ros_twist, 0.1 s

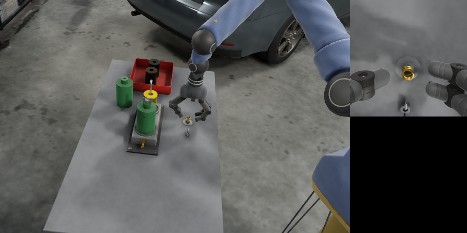R 373 -661 34, 0 -1 -100, -90 43 0, 47, tips 0 -35 161, 15 34 162, -15 35 162. Base. Camera 926 240 928, -36 -67 -65, -91 39 10

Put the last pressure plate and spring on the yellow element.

twist: {linear: {x: -0.001, y: 0.000, z: -0.046}, angular: {x: 0.00, y: 0.00, z: 0.00}}
gripper: {position: 0.051}
thumb: {thumb_x: 0.000, thumb_y: -0.033, thumb_z: 0.009}
index: {index_x: 0.000, index_y: -0.039, index_z: -0.048}
middle: {middle_x: 0.000, middle_y: -0.049, middle_z: -0.051}
cmd_vel: {linear: {x: 0.000, y: 0.000}, angular: {z: 0.00}}
